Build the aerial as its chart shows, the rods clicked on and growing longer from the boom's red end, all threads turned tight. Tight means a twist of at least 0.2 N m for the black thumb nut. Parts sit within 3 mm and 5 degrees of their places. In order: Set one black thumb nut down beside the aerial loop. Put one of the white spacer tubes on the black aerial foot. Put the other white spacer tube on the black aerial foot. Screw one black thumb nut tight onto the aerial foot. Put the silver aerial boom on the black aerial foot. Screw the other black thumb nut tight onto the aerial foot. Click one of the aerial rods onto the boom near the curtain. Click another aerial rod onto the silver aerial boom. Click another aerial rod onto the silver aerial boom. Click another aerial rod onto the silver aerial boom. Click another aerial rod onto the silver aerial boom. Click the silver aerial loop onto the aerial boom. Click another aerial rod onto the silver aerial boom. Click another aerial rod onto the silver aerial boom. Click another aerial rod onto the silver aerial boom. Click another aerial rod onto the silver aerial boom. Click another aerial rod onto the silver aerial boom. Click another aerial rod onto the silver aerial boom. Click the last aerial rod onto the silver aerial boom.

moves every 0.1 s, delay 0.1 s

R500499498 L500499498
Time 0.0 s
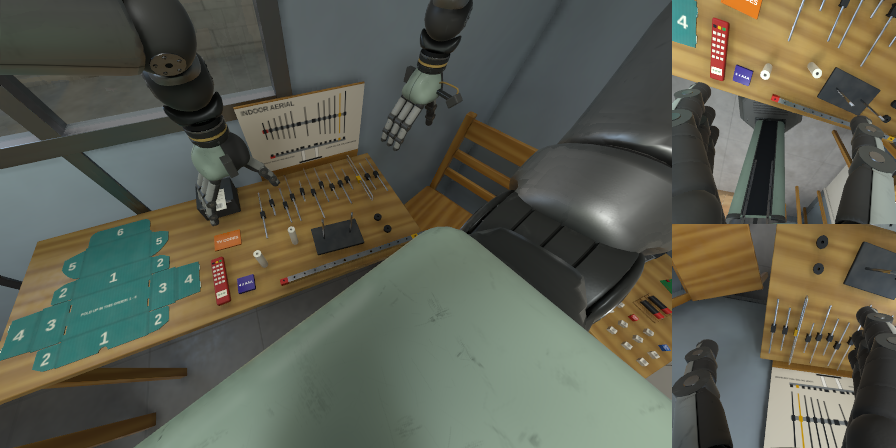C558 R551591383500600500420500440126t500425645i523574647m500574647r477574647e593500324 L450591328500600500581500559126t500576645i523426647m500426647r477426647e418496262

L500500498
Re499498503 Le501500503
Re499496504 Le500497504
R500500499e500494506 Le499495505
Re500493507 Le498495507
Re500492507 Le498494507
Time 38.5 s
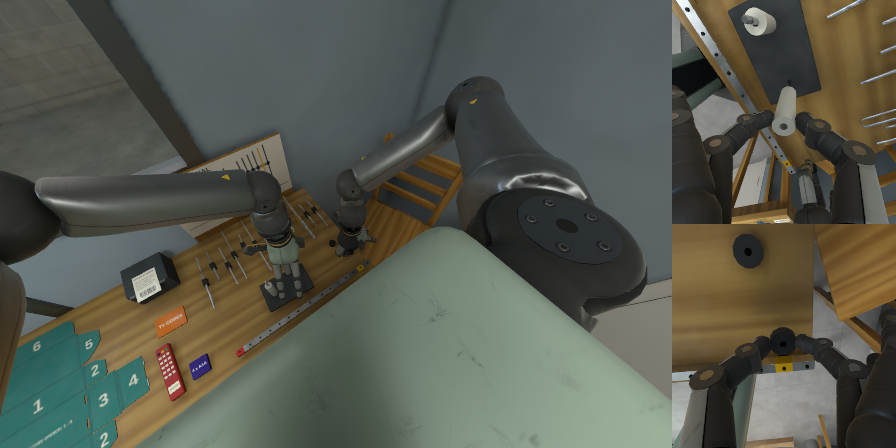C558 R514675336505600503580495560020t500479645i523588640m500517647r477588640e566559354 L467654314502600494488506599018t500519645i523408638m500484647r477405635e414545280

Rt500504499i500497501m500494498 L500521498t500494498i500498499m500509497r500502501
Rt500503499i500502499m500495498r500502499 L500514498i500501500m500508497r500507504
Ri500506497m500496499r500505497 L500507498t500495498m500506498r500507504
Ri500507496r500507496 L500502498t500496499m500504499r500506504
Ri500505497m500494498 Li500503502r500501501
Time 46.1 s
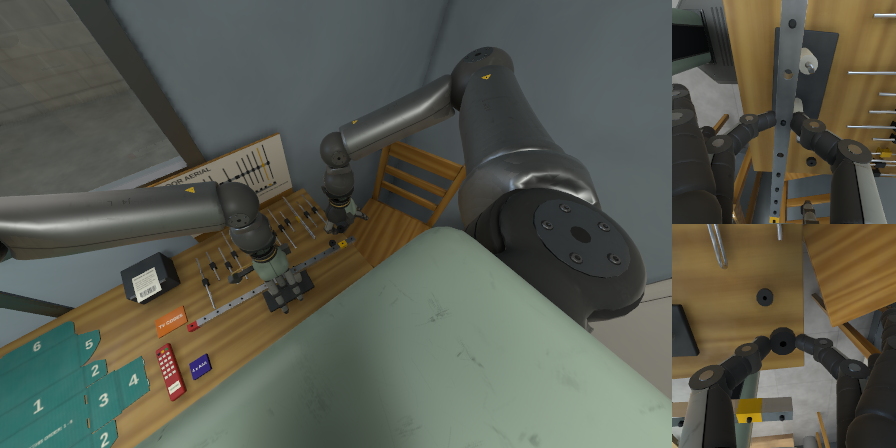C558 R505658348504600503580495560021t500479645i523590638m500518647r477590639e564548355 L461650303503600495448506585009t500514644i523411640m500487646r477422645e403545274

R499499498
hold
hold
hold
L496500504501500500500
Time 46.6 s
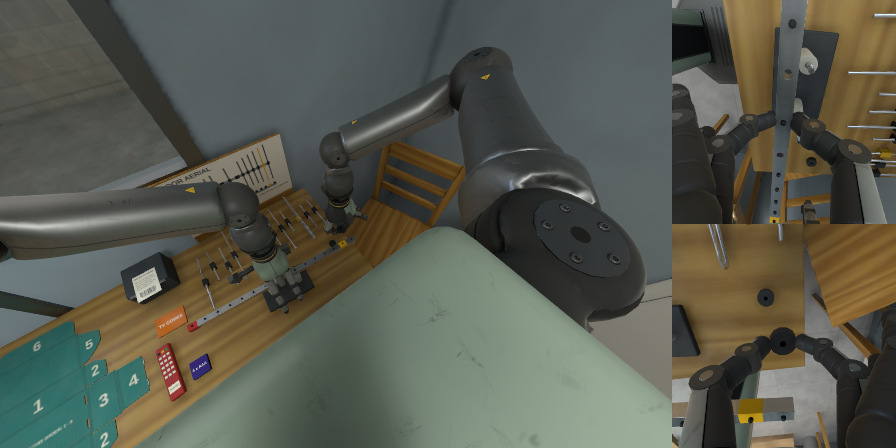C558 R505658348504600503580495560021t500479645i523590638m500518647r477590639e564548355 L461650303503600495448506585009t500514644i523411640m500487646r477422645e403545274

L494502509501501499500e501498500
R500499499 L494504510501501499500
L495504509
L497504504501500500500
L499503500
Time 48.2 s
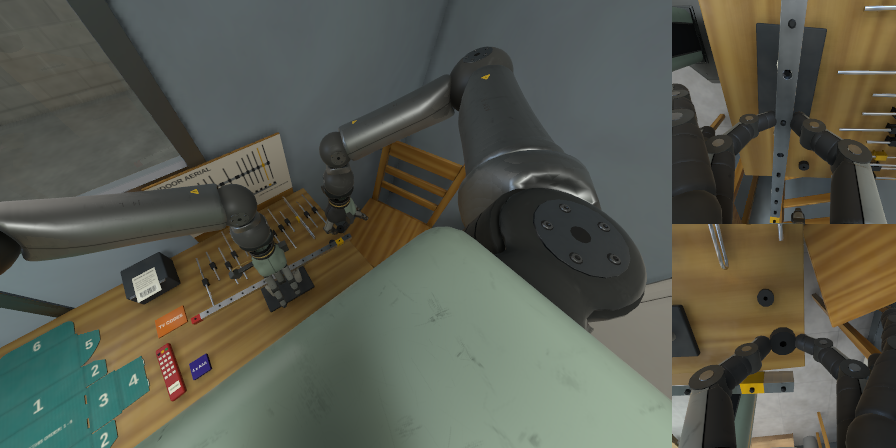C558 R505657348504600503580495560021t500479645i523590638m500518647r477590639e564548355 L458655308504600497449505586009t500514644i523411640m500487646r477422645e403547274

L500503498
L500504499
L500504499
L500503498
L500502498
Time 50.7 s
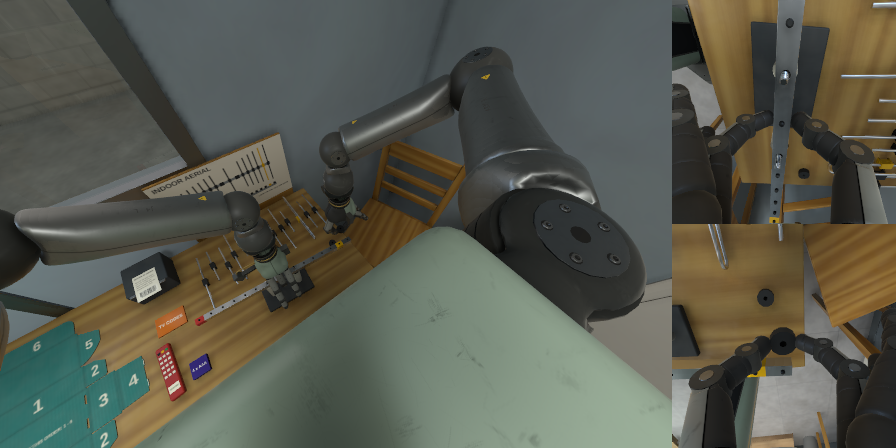C558 R505657348504600503580495560021t500479645i523590638m500518647r477590639e564548355 L458660309504600497449505586015t500516644i523411640m500483646r477422645e404551274

hold
Rm500495499
L500498498
R496496495 L499491499
R490489488t500503499 L498478499500499500500t500501500i500496497r500493497
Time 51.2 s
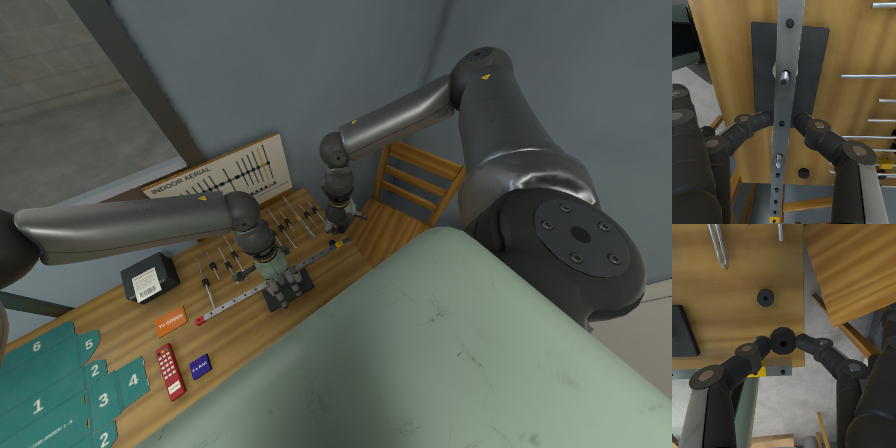C558 R505657348505600503580495560021t500479645i523590638m500518647r477590639e564548355 L458660309504600497449505586018t500518644i523411640m500482646r477422645e404551274

R481486478i500501499m500496499r500502499 L489471501500493500500i500494495m500499501r500487493
R473487469t500502500i500503498r500503498 L474472505500482500500t500502501i500495496r500486492
R468490464t500501500i500504497m500497499r500504497 L462481508500474499500i500490492m500499501r500488492
R467491463i500504497r500504497 L456493510499470500500m500499500r500489492
R467493463i500504497r500504497e452498500 L454502511499468500500t500501500i500491493r500491493e481504484
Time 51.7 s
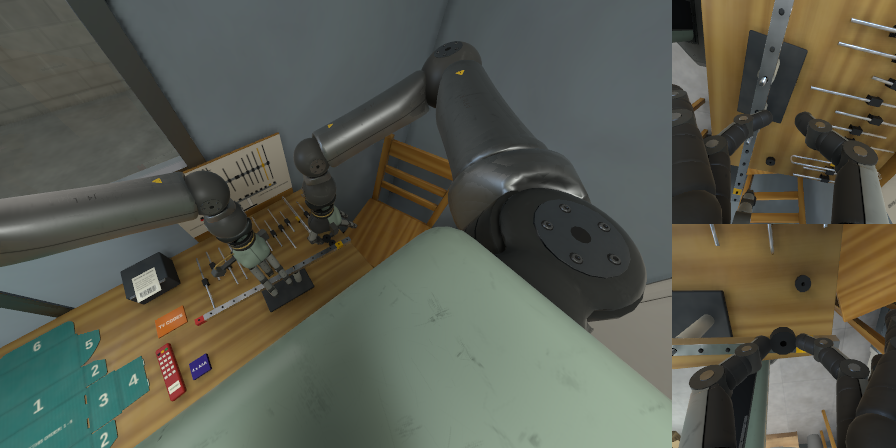C557 R492652334504600503580494560022t500479645i523593636m500518647r477594637e551547357 L446648312505600498426505567021t500520645i523406637m500481647r477406636e396545269

R468494463i500504498r500503497e449496497 L455508511500467500500t500501500i500493494r500493494e483506484
R468494464i500503498m500498499r500503498e446489492 L455510510500467500500i500496496e484509486
R469494464501500500500e447490489 L455510510499468500500i500497497e488514488
R473497469i500501499r500502499e456497488 L454509510499467500500i500497497e491512489
R480502476r500502498 L455510510500467501500e492514491
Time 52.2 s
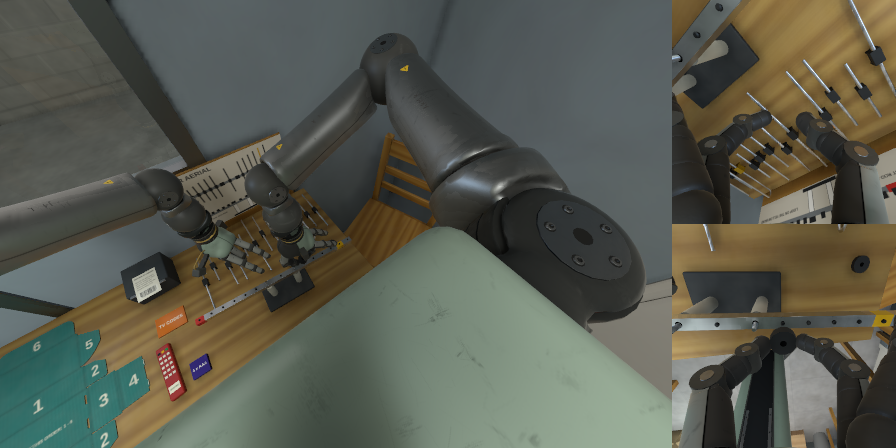C557 R475649315505600504580494560022t500479645i523598633m500519647r477599633e524543355 L422653319506600500401506512023t500521645i523401632m500481646r477398629e387549261

R489503486m500496499 L456511511500468501500e495514493
R496502494t500502499i500499501r500500499 L457513511500468500500e497515495
Rr500497502 L460516512500469500500e502515500
Ri500498502r500497503 L463522509500471501500
Rt500503499i500498502m500496499 L472524507500478501500i500496496
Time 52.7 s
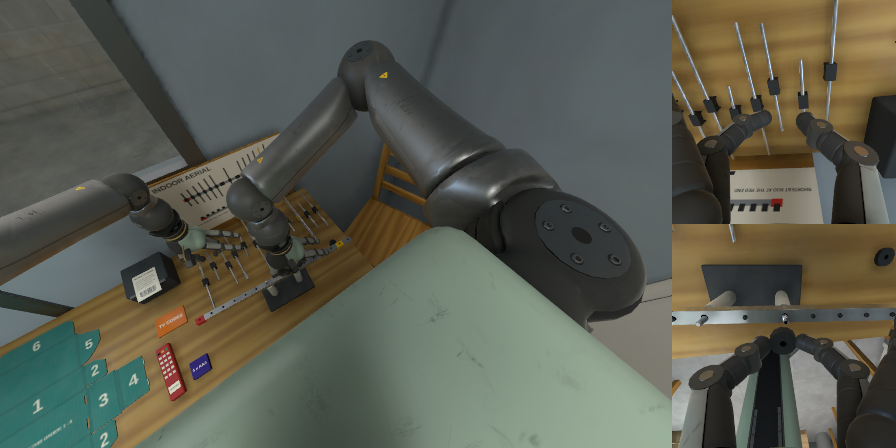C557 R471650311505600504580494560022t500479645i523598633m500518647r477598633e514545352 L398660325506600502412506454023t500521645i523400632m500481646r477398629e385556257

Rt500504499m500494498r500496503 L484524503500488500500
Rt500505499m500493498r500498501 L494518501
Ri500499501r500498501 L500508499
Rt500504499i500498501r500495503 L502501499501500501500
Rt500503499i500499501m500494498r500494504
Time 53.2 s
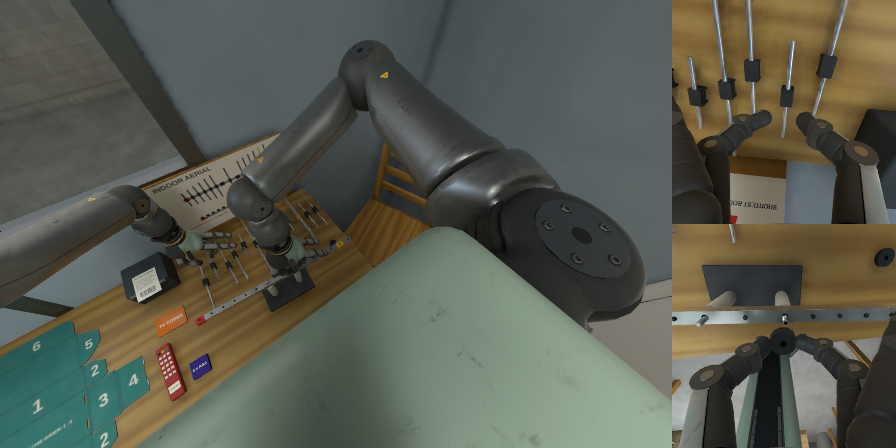C558 R471650311505600504580494560021t500479645i523596635m500518647r477594636e515545352 L392670327505600503420506440023t500521645i523400632m500481646r477398629e388564259

Rm500495499r500497502
Rt500502499m500496499r500501500
R501499500i500502498m500497499r500503498
R502499500t500501500i500503497r500504497 L501499500
R502499500t500502500
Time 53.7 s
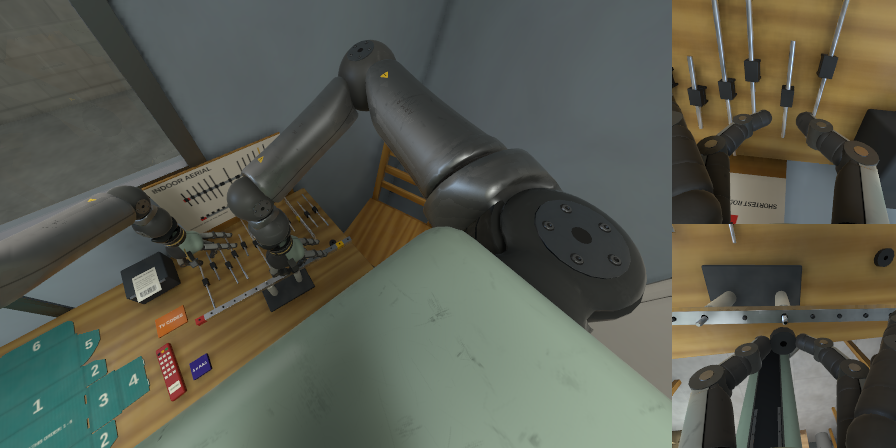C558 R471650311505600504580494560022t500479645i523595635m500518647r477592637e515545352 L392670327504600504420506440023t500521645i523400632m500481646r477398629e387564258

Rt500503499i500499500m500495498 L502499499
Ri500497502r500499500
Ri500496503r500499501
R500500500t500504499m500494499r500498502
R498502505500500501500t500505499i500496503m500492498r500496503
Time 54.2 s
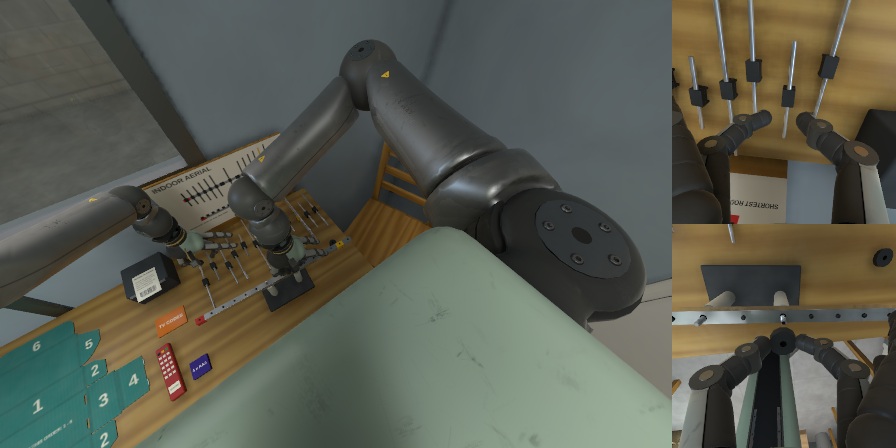C557 R471650311505600504580494560021t500479645i523594636m500518646r477594636e515544352 L392670327504600504420506440023t500521645i523400632m500481646r477398629e387564258

R497505509499500501500t500506498i500494504r500494504
R498505507499500501500t500505499i500494504m500493498
R500505502t500503499m500495498r500497502
R501504499i500501500r500500499
R501504498t500502499i500503498m500496499r500503498
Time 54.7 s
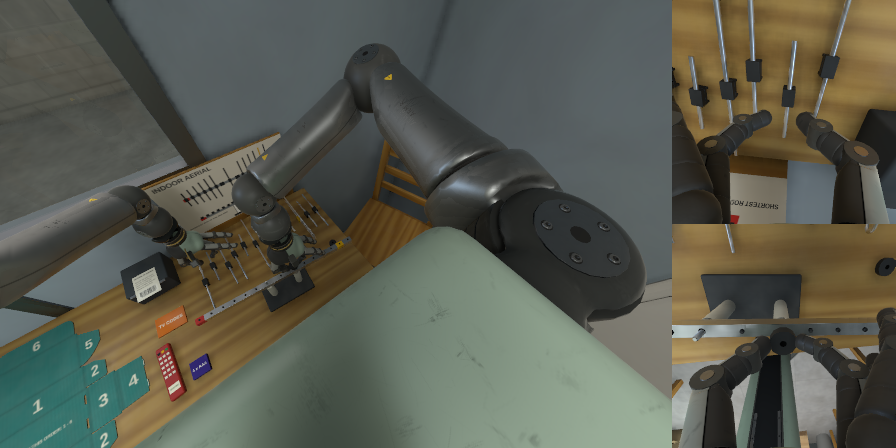C558 R470652314503600503580495560021t500479645i523587640m500518647r477588640e517546352 L392670327504600504420506440023t500521645i523400632m500481646r477398629e387564258

R500504498i500505497m500497499r500505497
R500505499i500505497r500505497
R501504500t500503499i500503498m500495498
R501504499t500505499m500492498r500499500
Rm500491497r500496503
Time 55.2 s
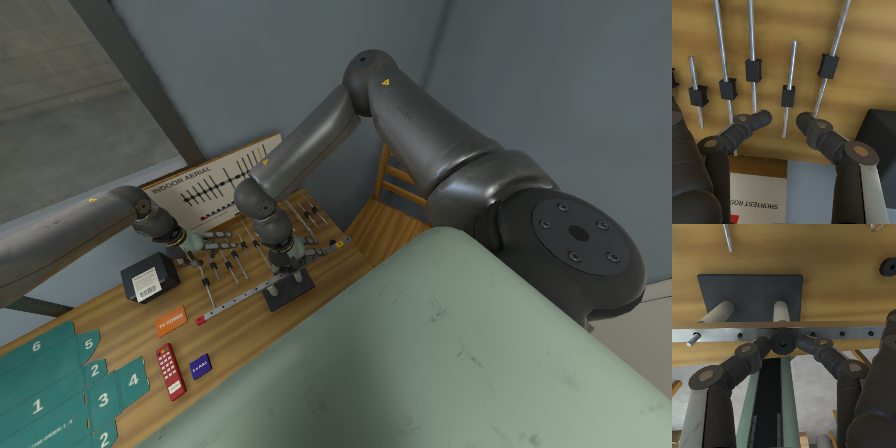C558 R470655314503600503580495560021t500479645i523594637m500518647r477593636e517548352 L392670327504600504420506440023t500521645i523400632m500481646r477398629e387564258

Rt500506499i500497502r500494504
Ri500495503r500494504
Rt500504499m500492498
R501500500500504500500i500496502m500493499
R501500499500522500500i500497502m500493498
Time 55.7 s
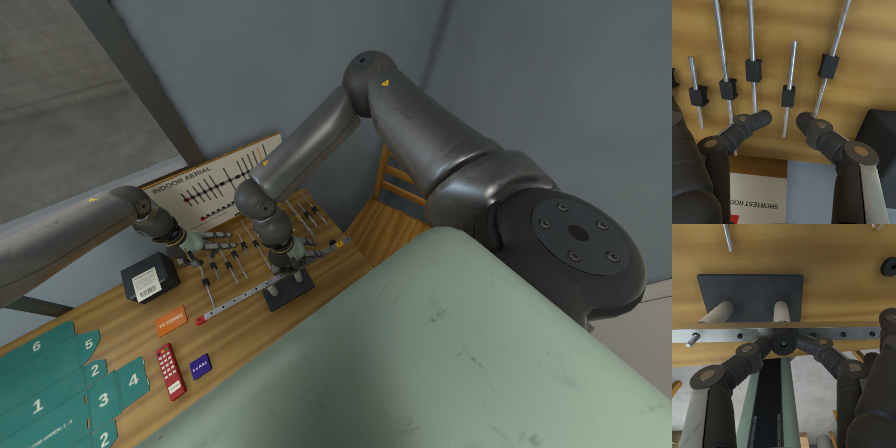C557 R470655314503600503581495558021t500479645i523588640m500518647r477586641e517548353 L392670327504600504420506440023t500521645i523400632m500481646r477398629e387564259

R500501499500541500500i500498501
R500501499500551500500t500503499i500500499m500494498r500501499
R500500499500553500500i500502498m500495499r500503498e504507501
R501500500500554500500i500503498m500493498e501499500
R500500500500554500500t500504499i500502500e503498501
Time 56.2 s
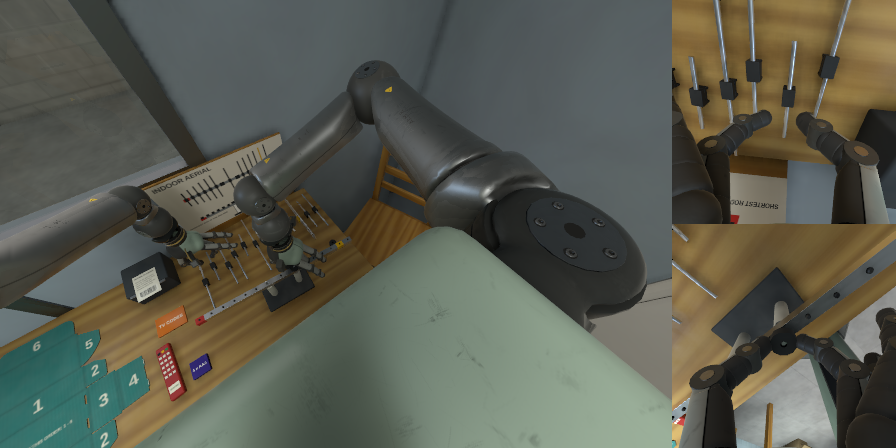C558 R470656314505600500597496475021t500479645i523588639m500518647r477588640e519551353 L392670327504600504420506440023t500521645i523400632m500481646r477398629e387564258

R500500499500553500500i500500501r500499500
R500501499500552500500i500498501
R500501500500553500500r500499501
R501500500500554500500e510510502
R500500499500553500500e504499501
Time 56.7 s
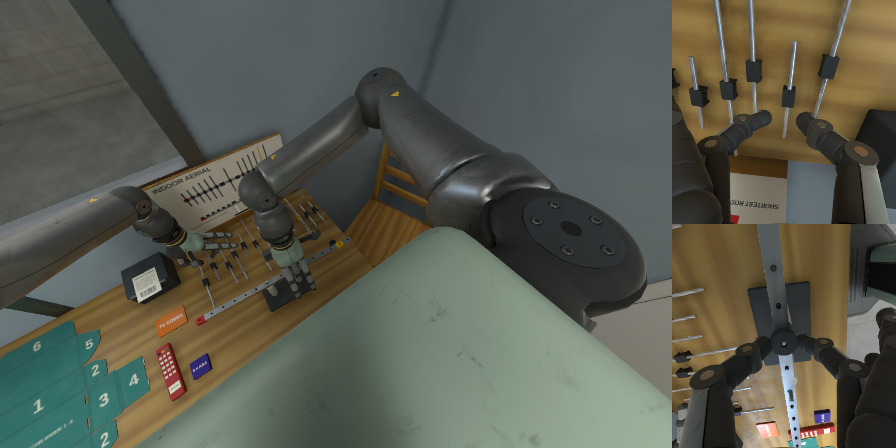C557 R469656314503600496542496409021t500480645i523587640m500518647r477588640e522555354 L392670327504600504420506440023t500521645i523400632m500481646r477398629e387564259

R500500499500553500500e503496501
R500500500500553500500
R500500500500553500500
R501500500500553500500e508510501
R501500500500553500500e505503501
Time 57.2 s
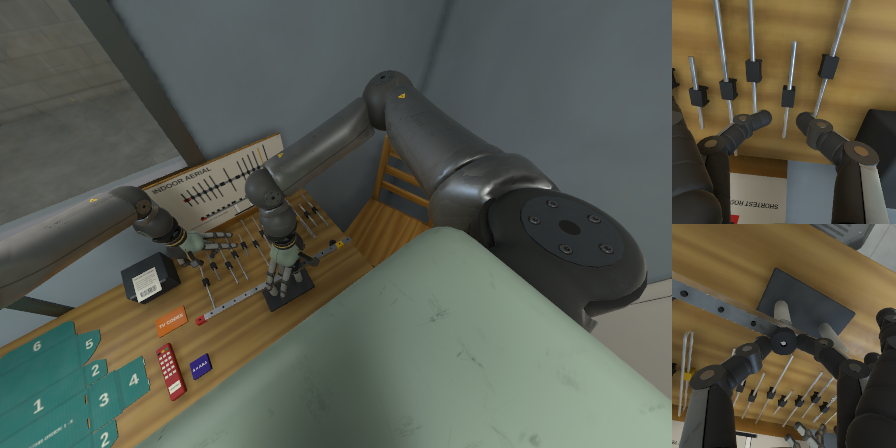C557 R469656314499600496448496415021t500480645i523587640m500518647r477587641e526556355 L392670327504600504420506440023t500521645i523400632m500481646r477398629e387564259

R500501499500553500500e499496500
R500500500500553500500
R500500500500553500500e501504500
R501500500500552500500e496497499
R501500500500552500500e493495498
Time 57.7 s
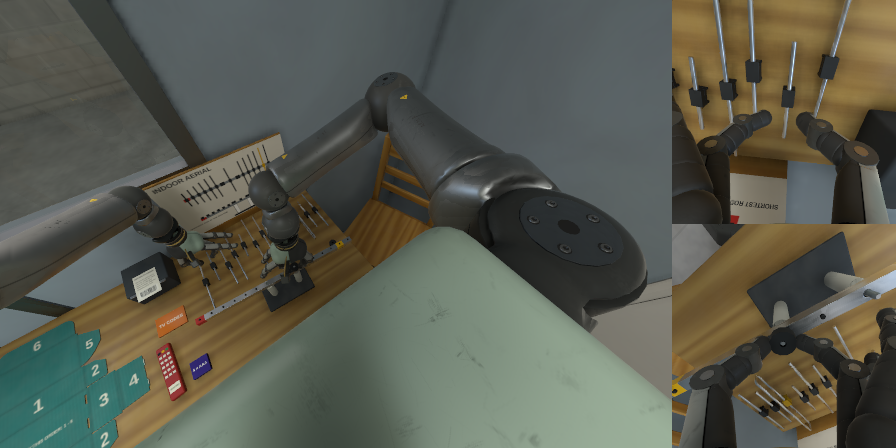C557 R469656314496600499400496497021t500479645i523587640m500518647r477587641e527557355 L392670327504600504420506440023t500521645i523400632m500481646r477398629e387564259

R500500499500549500500
R501500499500531500500
R501500500
R500500500501502500500
hold
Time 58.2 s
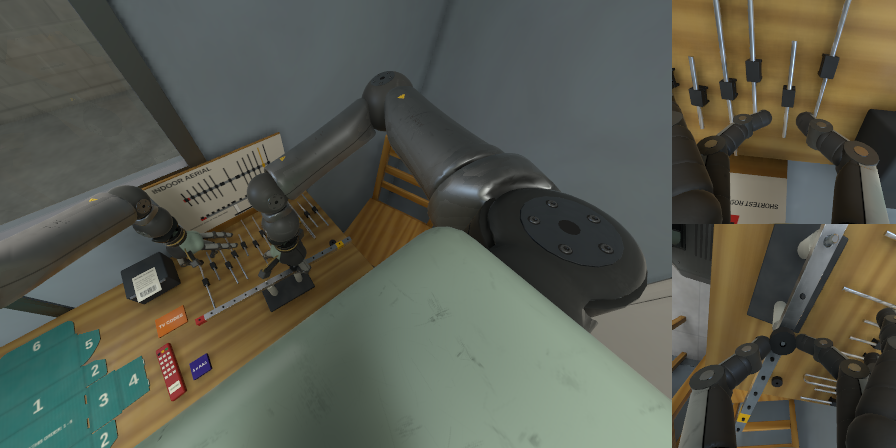C557 R470656314496600501414496551021t500479645i523587640m500518647r477587641e525557355 L392670327504600504420506440023t500521645i523400632m500481646r477398629e387564259

hold
R501500500500498500500t500503499i500499501m500495499
R500500500500495500500t500501500i500500501m500498500
R500500500500486500500t500499500i500500499m500501500
R500500500500475500500i500500499
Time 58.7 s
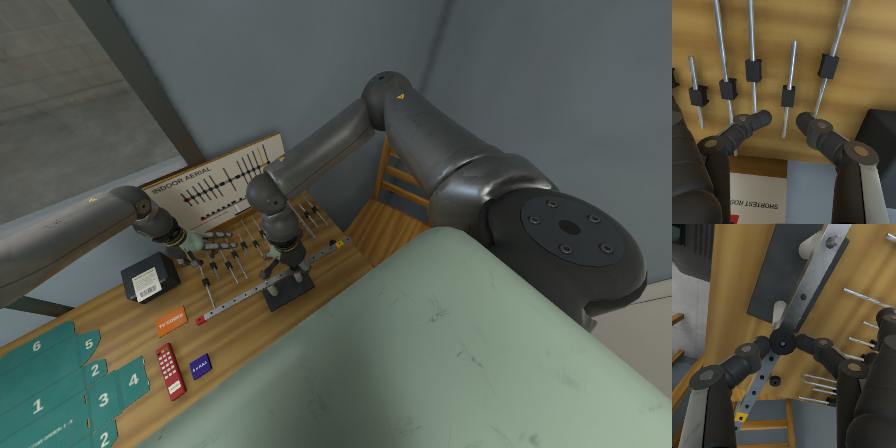C557 R470656314496600501411496546022t500478645i523588640m500518647r477587641e525557355 L392670327504600504420506440023t500521645i523400632m500481646r477398629e387564259

R500500499500462501500t500499500i500500499m500501500e502494501
R500500499500451501500t500499500i500501500m500501500
R500499499500446500500t500497500m500503500e497490500
R500499498500445500500t500496500m500504500
R500499498500445500500t500498500i500503498m500504500r500504498e494489499
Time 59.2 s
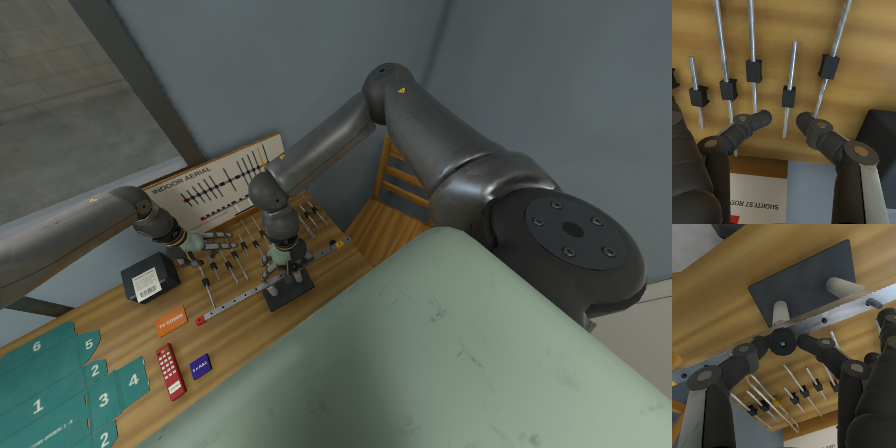C558 R469656314497600497409496458029t500475645i523588640m500521647r477587641e525552355 L392670327504600503420506440023t500521645i523400632m500481646r477398629e387564258

R500499498500445500500i500509494r500509494
R500499498500445500500i500511492r500510493
R501500498500444500500i500510493r500508493e490489498
R501499499500445500500i500507495r500507494
R501499499500445500500i500504497r500507494
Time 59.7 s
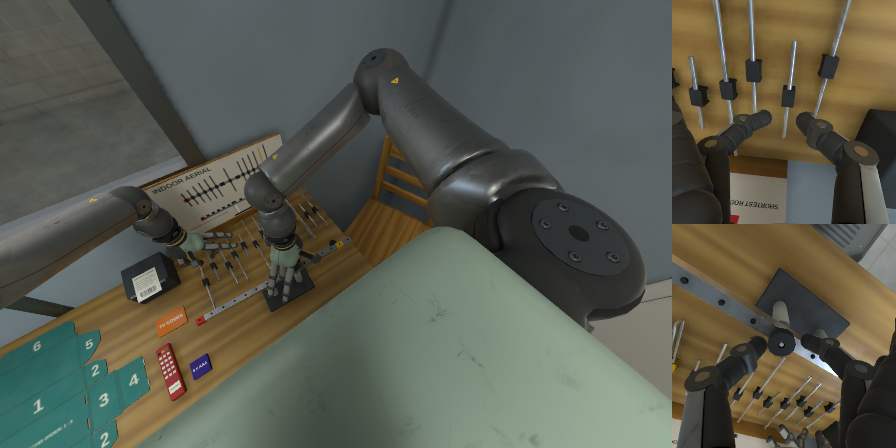C558 R470656313501600496480496402032t500474645i523600632m500524647r477597634e521548354 L392670327504600504420506440023t500521645i523400632m500481646r477398629e387564258

R501499498500445501500r500507494e489488496
R501499498500445501500r500504496
R501499499500445500500i500501499
R501500499500445500500
R501500499500445500500e487486494
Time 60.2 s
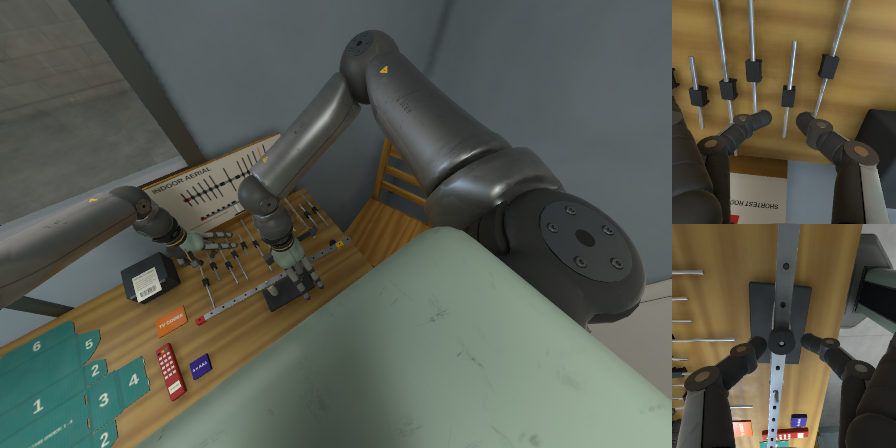C557 R470656313504600498573495432032t500474645i523602630m500524647r477602629e515542352 L392670327504600504420506440023t500521645i523400632m500481646r477398629e387564258

R501499499500444500500
R502499499500445500500e494494497
R502499499500446500500e499501500
R501499500500445501500
R501499501500445501500e502503501
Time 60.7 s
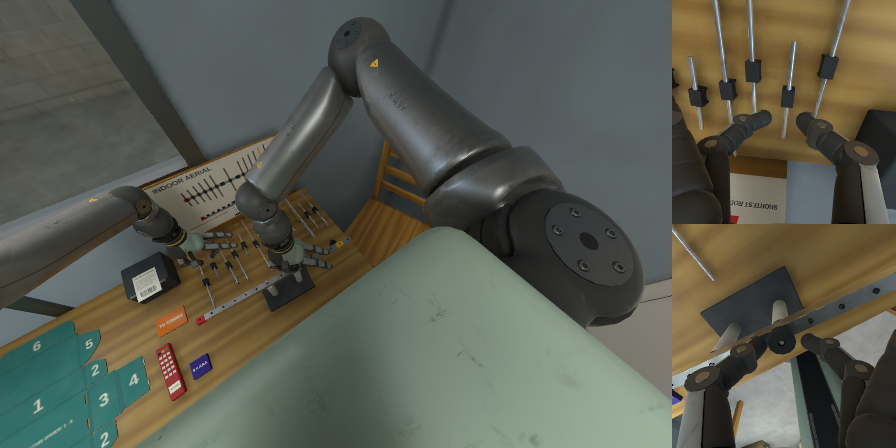C557 R470656313505600502596495527032t500474645i523601630m500524647r477602629e511537349 L392670327505600504420506440023t500521645i523400632m500481646r477398629e387564259

R501500500500445500500
R501500500500445500500e502503501
R500499500500445501500e506502503
R500499499500445501500
R500499500500445500500
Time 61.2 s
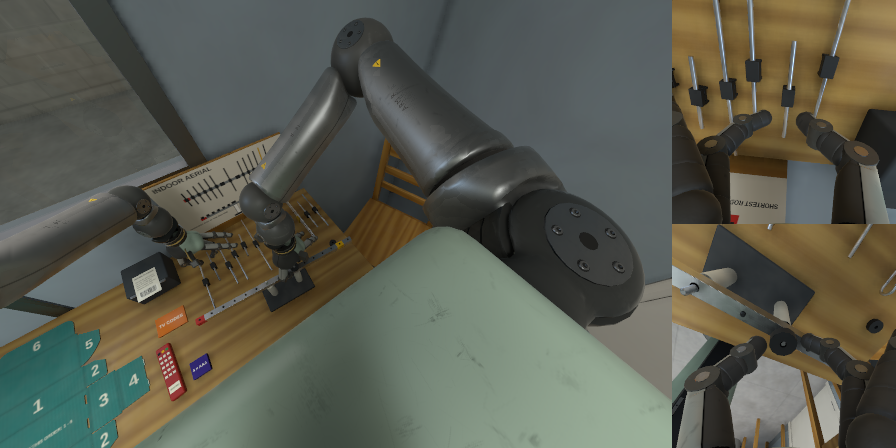C557 R470656314500600504526496597032t500474645i523601630m500524647r477602629e512538350 L392670327505600504420506440023t500521645i523400632m500481646r477398629e387564259

R500499500500449500500
R501499499500468500500
hold
R501500499500498500500
hold
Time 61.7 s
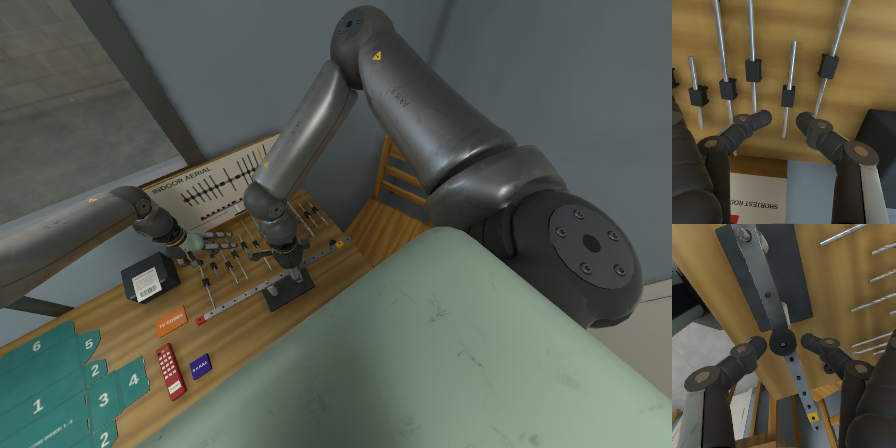C557 R470656314498600504467496594032t500474645i523601630m500524647r477602629e512534349 L392670327504600504420506440023t500521645i523400632m500481646r477398629e387564259

hold
R501499499501501500500t500503500m500497500
R501498499501502500500t500506500m500494500
R500498499501506500500
R500499499501512500500t500504499i500500499m500494498r500499502
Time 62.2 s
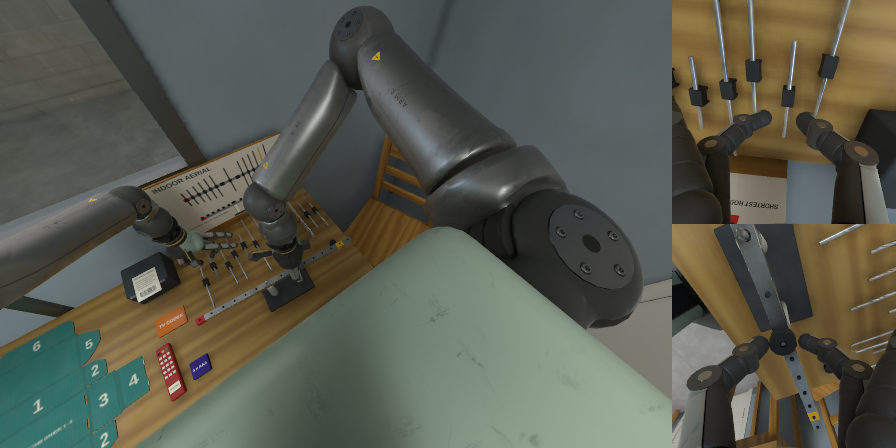C557 R470655314498600505471495596024t500478645i523601630m500520647r477602629e511534349 L392670327504600504420506440023t500521645i523400632m500481646r477398629e387564259

R500499499501524500500t500505498i500497502m500493497r500496504
R500499500501535500500t500502500i500503497m500499500r500500501
R500498499501544500500t500502500i500504496m500499500
R501498499501550500500t500505499i500504497m500494499r500501499e498508500
R501499500501552500500i500499500m500493498r500494504
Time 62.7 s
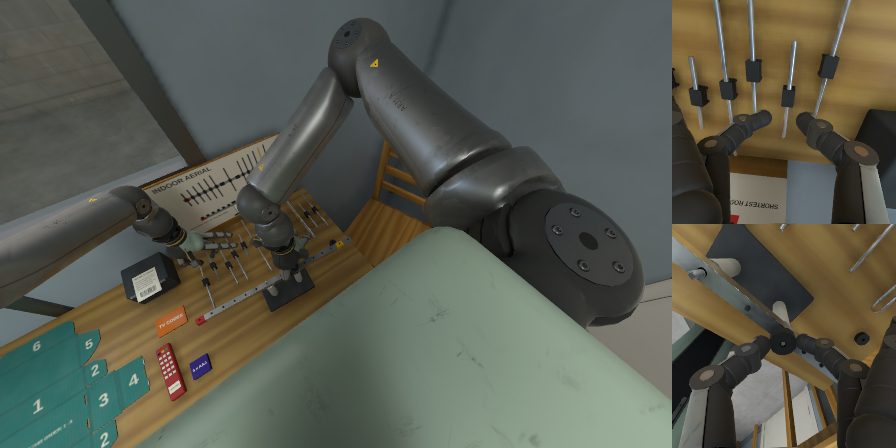C557 R470655314502600506528493596023t500478645i523598633m500519647r477601630e511537349 L392670327504600504420506440023t500521645i523400632m500481646r477398629e387564259

R500499500500553500500t500506498i500498502m500493498
R501499500500553500500t500505498i500496503m500494498r500494505
R501499500500553500500i500494504m500495498r500496503
R501499500500553500500t500504499i500497502m500496499e507510503
R501499500500553500500i500497502m500495498r500497502
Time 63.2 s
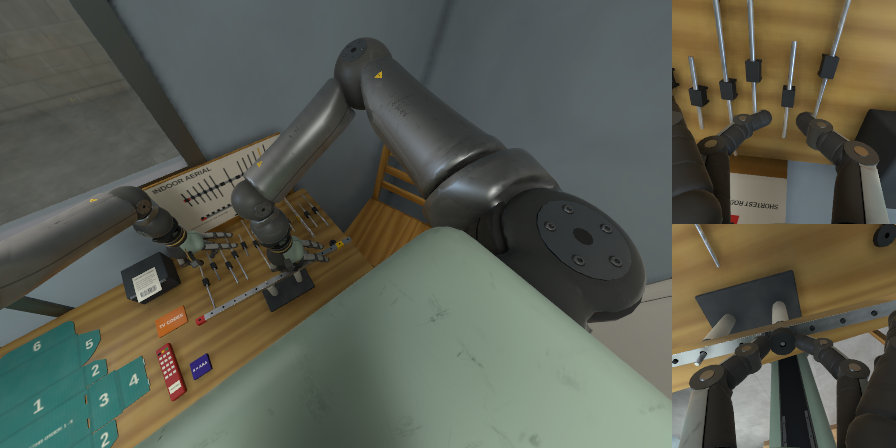C557 R470656314506600502595493530022t500478645i523593636m500518647r477594636e513544351 L392670327505600504420506440023t500521645i523400632m500481646r477398629e387564259

R501499500500553500500t500506499i500497502m500494498r500497502
R501499500500552500500t500506498i500496503r500496503
R501499500500552500500i500496502
R501499500500553500500t500504498i500498501m500495498e513510504
R501499500500553500500t500503499i500501499r500501499
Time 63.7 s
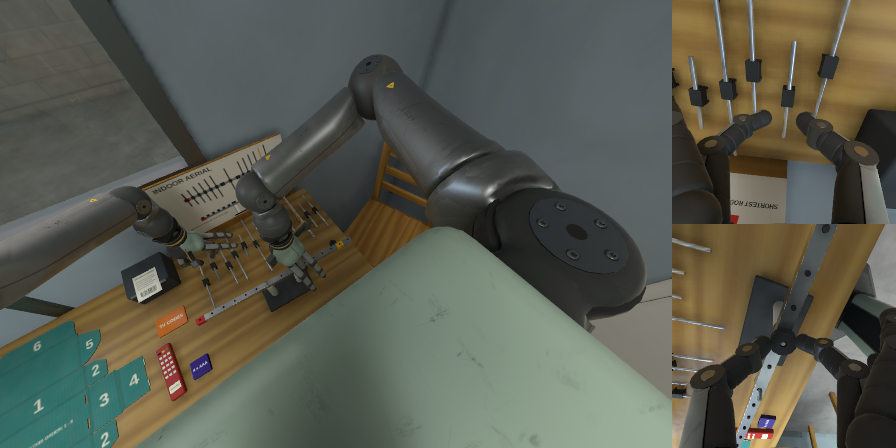C557 R470656314505600496577493437021t500479645i523589639m500518647r477589639e519550353 L392670327505600504420506440023t500521645i523400632m500481646r477398629e388564259

R502499499500552500500t500504499m500494498
R502499499500552500500m500492498r500501499e513509503
R501499499499553500500i500499501r500499501
R501499499500553500500i500498501r500498502
R501499500500553500500i500497502r500497502
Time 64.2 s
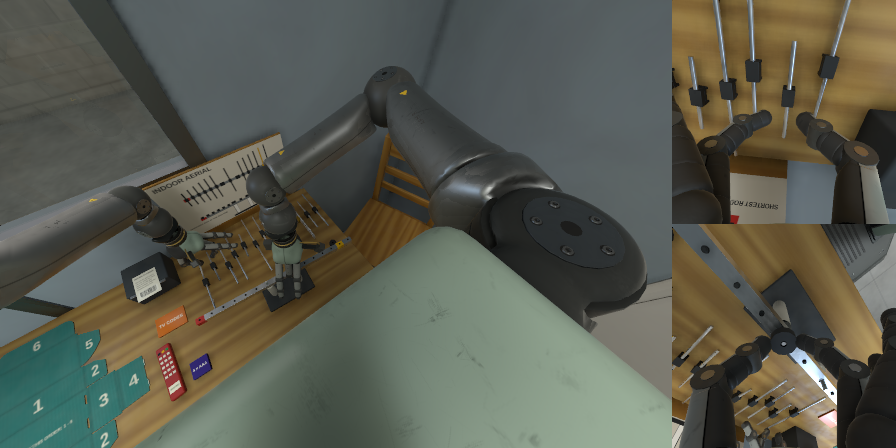C558 R470655314499600493491493401022t500479645i523590639m500519647r477590639e527555355 L392670327505600504420506440023t500521645i523400632m500481646r477398629e387564258

R501499499500553500500i500499501m500493498r500498501e508507501
R501500499500553500500t500503499i500501500m500494498r500501499
R501500499500553500500t500502499i500503498m500495498r500504498e503505500
R501499499500553500500i500504497m500496498r500505497e497495500
R501499499500553500500i500505497r500504497
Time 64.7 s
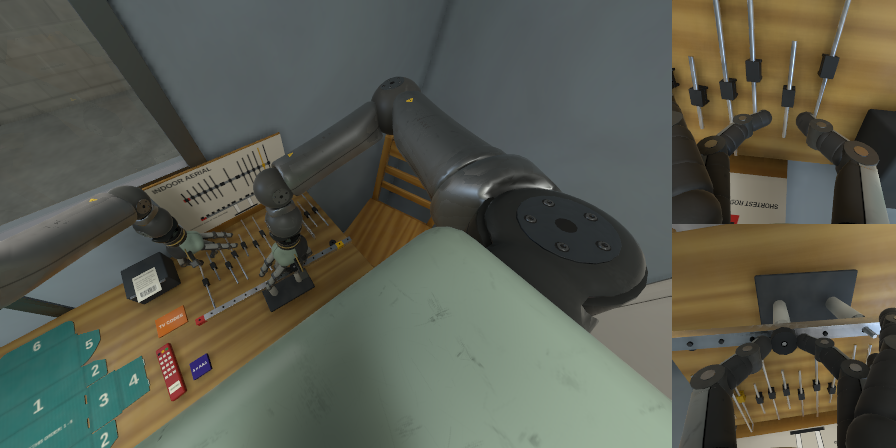C557 R470656314494600497412493453022t500479645i523590639m500519647r477591639e530559355 L392670327504600504420506440023t500521645i523400632m500481646r477398629e387564259

R500499500500553500500t500504499i500503498m500492497e493496499
R500499499500553500500i500498501m500491497r500499501e490493499
R501499499500550500500i500499501r500496502
R501499500500531500500i500496502m500492498r500496503
R501499500500512500500i500497502
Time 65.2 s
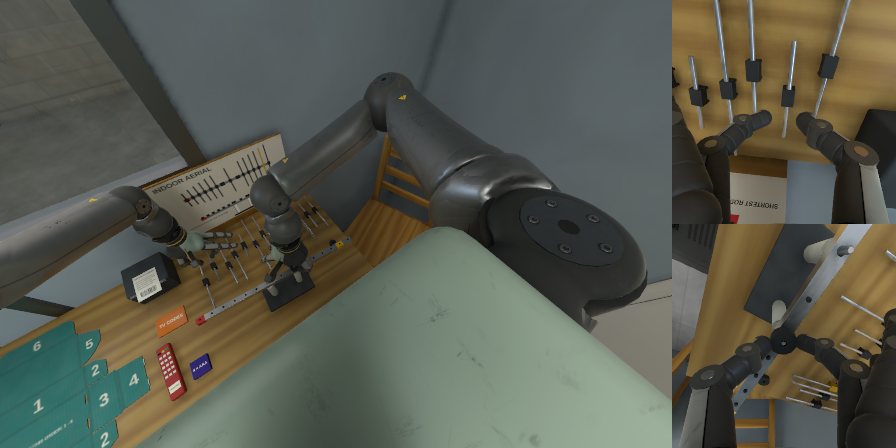C557 R470656314494600503410493542022t500479645i523593637m500518646r477590639e527557355 L392670327505600504420506440023t500521645i523400632m500481646r477398629e388564259

Ri500499501r500497501
Ri500497501r500498501
R501499500500499500500t500504499i500498501m500494498r500500499
R501499500500498500500t500501500i500499500m500498500r500502499
R501499500500495500500t500499500i500502499m500501500
R501499499500486500500e501495501
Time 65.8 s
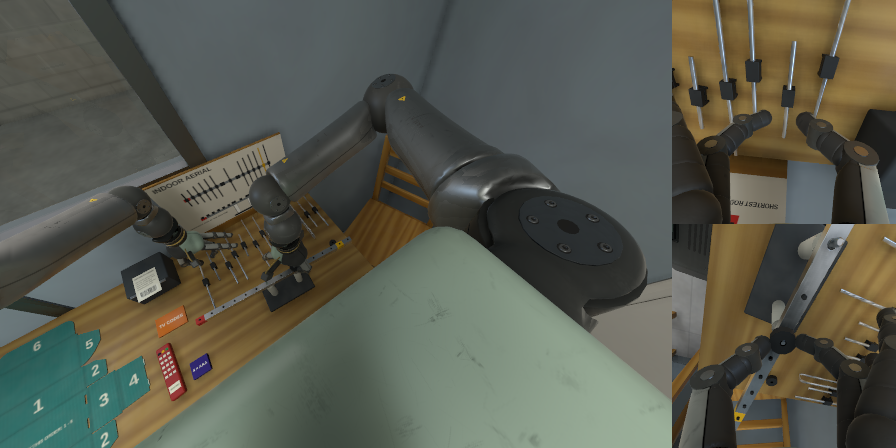C557 R470656314494600503411493546022t500479645i523588640m500518647r477588639e527558355 L392670327505600504420506440023t500521645i523400632m500481646r477398629e387564259

R501500499500475500500t500499500m500501500
R500500499500462500500t500499500m500501500
R500499500500452500500t500497500m500503500
R500499499500447500500t500496500m500504500e502490502
R501499499500445500500
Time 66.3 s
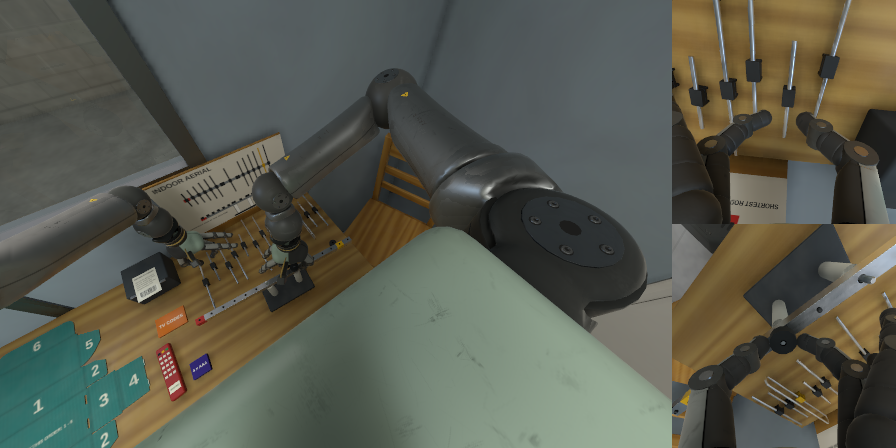C558 R470656314493600500400493492026t500477645i523590639m500521647r477589639e528555355 L392670327504600504420506440023t500521645i523400632m500481646r477398629e387564258

R500499499500445500500i500506496r500506496
R500499499500446500500t500500499i500509493r500510493e494490499
R500499499500445501500i500510492r500510492
R500499499500445501500i500507494r500507494
R500499499500445500500i500505496r500505496e486489496
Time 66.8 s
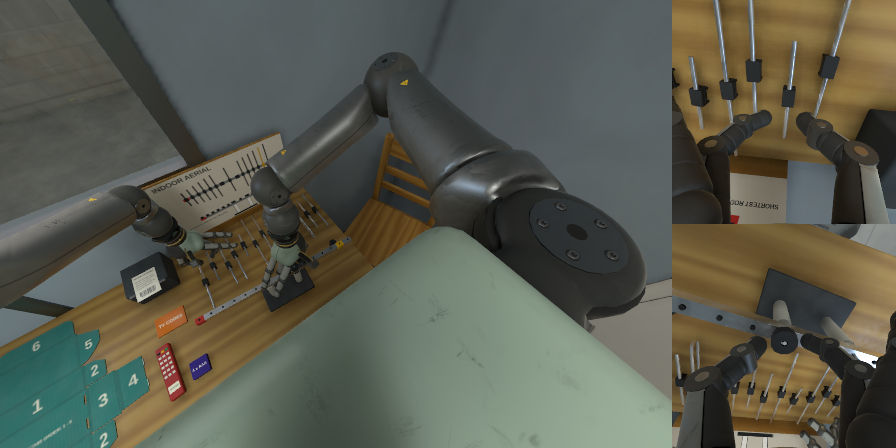C558 R470655314497600494454493411032t500474645i523597634m500524647r477598633e526549355 L392669327504600504420506440023t500521645i523400632m500481646r477398629e387563258

R500499498500445500500
R499499498500446500500
R500500498500446500500e482487494
R501499499501445500500
R501499499501445501500
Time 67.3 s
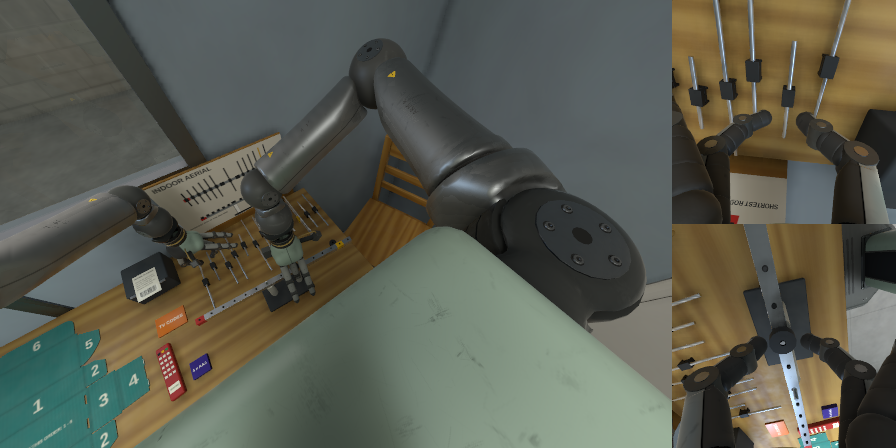C558 R470656313504600494552493415032t500474645i523602629m500524647r477603629e518544353 L392670327504600503420506440023t500521645i523400632m500481646r477398629e387564258

R501500499500446500500
R501499499500446500500
R500499499500445500500e484487491
R501499499500446500500e491492495
R501499499500446500500e496499498
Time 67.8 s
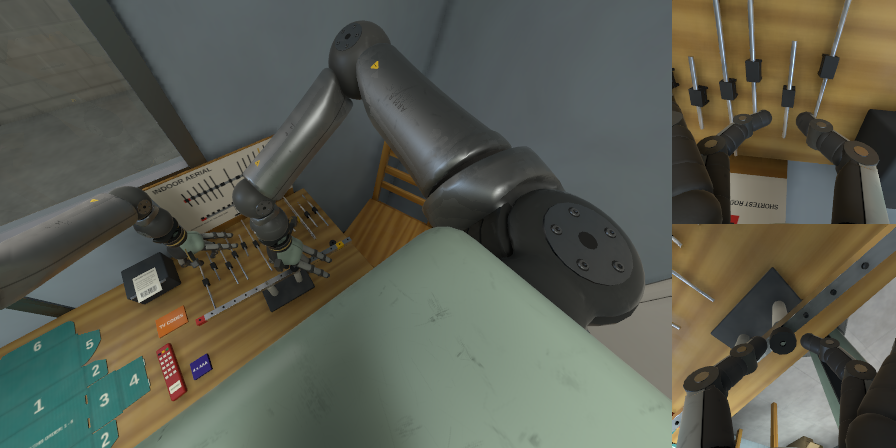C558 R470656314507600500600493500032t500474645i523602629m500524647r477603629e510537349 L392670327504600504420506440023t500521645i523400632m500481646r477398629e387564258

R501499499500445501500
R502500499500445500500e499501500
R501499499500446500500
R501499499500446500500e505504503
R501499499500445501500e506505503
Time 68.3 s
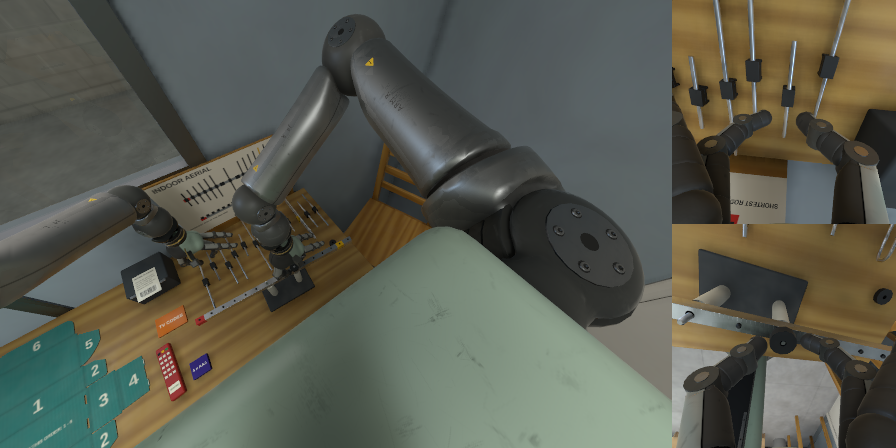C558 R470655314504600506553493585032t500474645i523602629m500524647r477603629e508536348 L392670327504600504420506440023t500521645i523400632m500481646r477398629e387564258

R501500499500446501500
R501500500500449500500
R501499499500467500500
hold
hold
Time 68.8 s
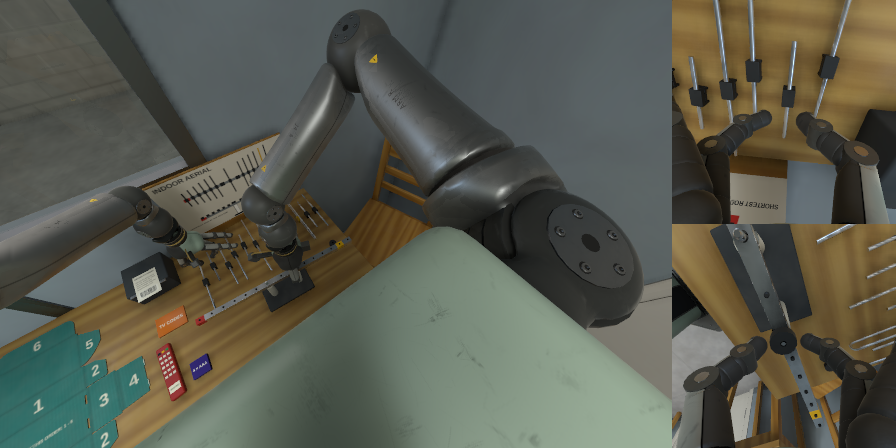C558 R470656314498600506468493594032t500474645i523602629m500524647r477603629e510535349 L392670327504600504420506440023t500521645i523400632m500481646r477398629e387564258

hold
R500500500t500503500m500496499
R500500500501502500500t500504500m500494499
R501500500501506500500m500495500
R500499499500512500500t500504500
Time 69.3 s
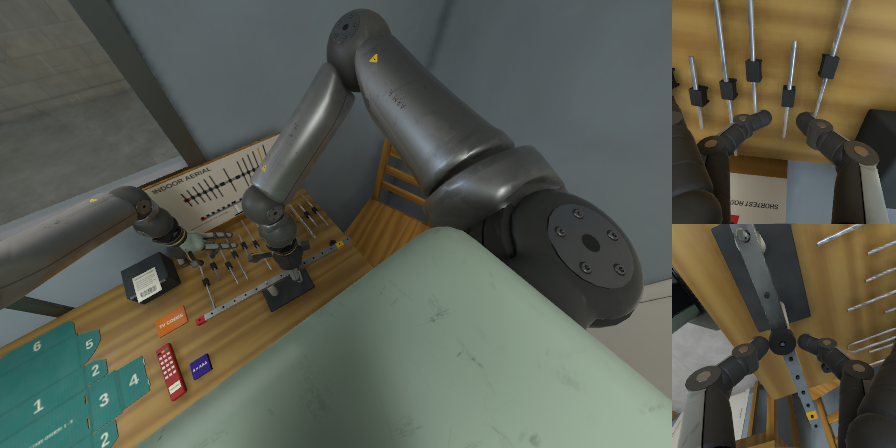C557 R470656314498600507470493595024t500477645i523602629m500519646r477603629e510535349 L392670327504600504420506440023t500521645i523400632m500481646r477398629e387564259

R500499499500523500500t500502500i500499501m500497499r500499501
R500500499500535500500t500503499i500496504m500495498r500496503
R501500500500544500500t500505499i500494505m500493498r500494505
R500499500500550500500i500494505r500494505
R500499500500553500500i500495504r500494505
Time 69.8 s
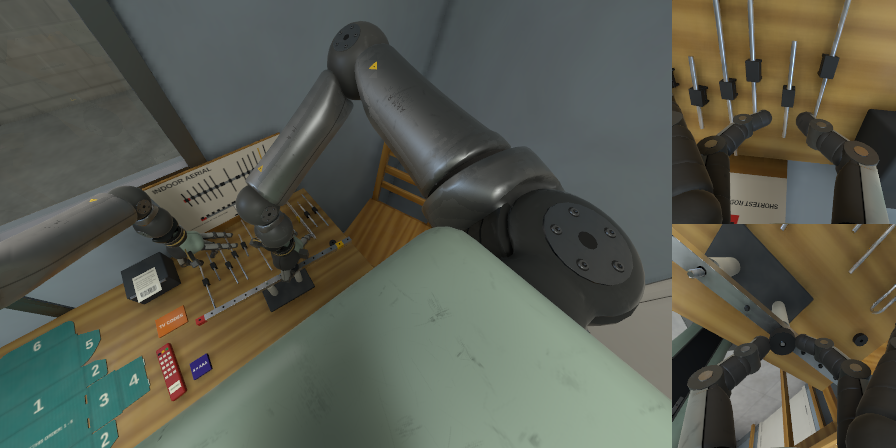C557 R470656314502600507527493596022t500478645i523598633m500518646r477598633e511538349 L392670327504600504420506440023t500521645i523400632m500481646r477398629e387564259

R501500499500552500500i500495503r500494504e503511502
R500500500501552500500r500497502
R500499500501553500500i500497502r500499501
R501499500500553500500i500494503r500497502
R501500500500553500500r500498501e510511505
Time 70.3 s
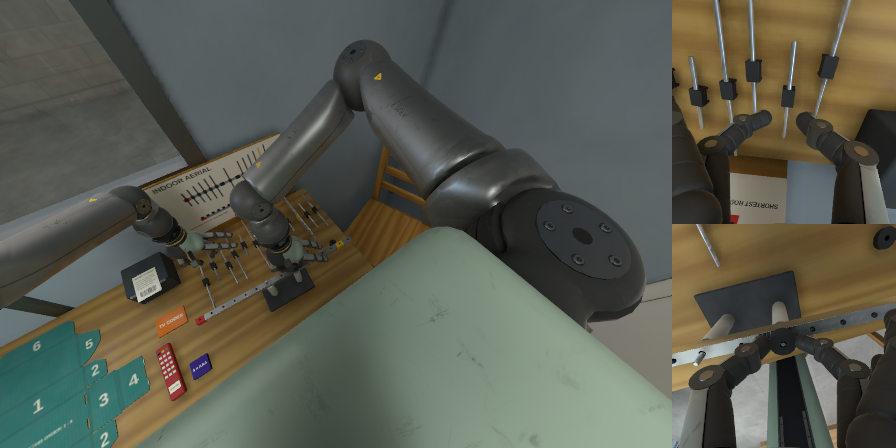C557 R470656314507600502597493521022t500478645i523590638m500518647r477592638e514546352 L392670327505600504420506440023t500521645i523400632m500481646r477398629e387564259

R501500500500552500500r500499500
R501500500500552500500i500499501r500499500
R501500500500553500500r500497502e512510504
R501499500500553500500
R501499500500553500500
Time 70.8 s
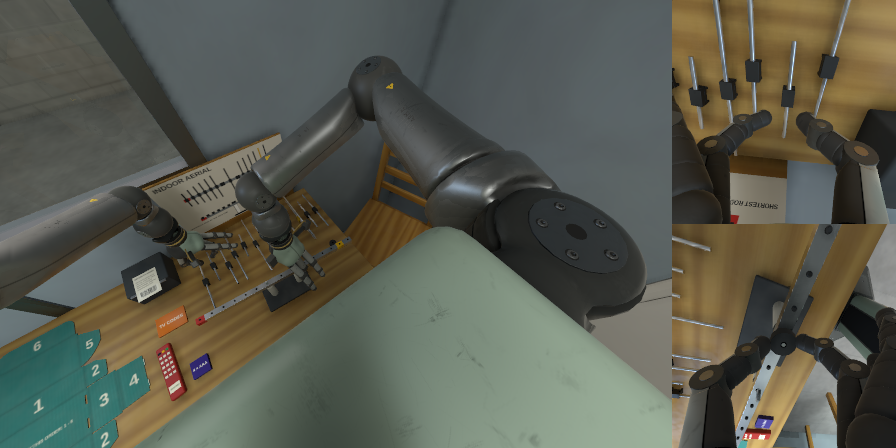C557 R470656314505600495572493431022t500479645i523587641m500519647r477588640e521551354 L392670327505600504420506440023t500521645i523400632m500481646r477398629e387564259

R501500500500552500500
R501500500500552500500
R501499499500553500500e511508502
R501500499500553500500
R501500500500552500500
